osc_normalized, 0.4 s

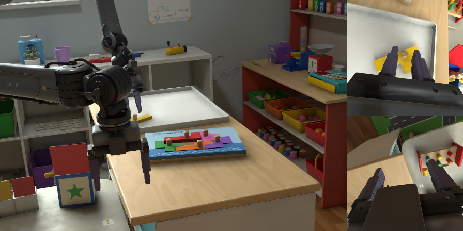R 591 -156 96, 1 4 -100, -83 -56 -3, 94. L 272 417 53, 48 -54 -69, -75 -66 0, 30. Base. Camera 1104 -900 522, -43 85 -31, 90 44 -5

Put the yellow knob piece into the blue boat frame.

[0.000, 0.000, 0.000, 0.000, 0.000, 0.000, -1.00, 0.047, -0.053, -0.075, 0.000, 0.000, 0.000, 0.50, 0.000, 0.000, 0.000]
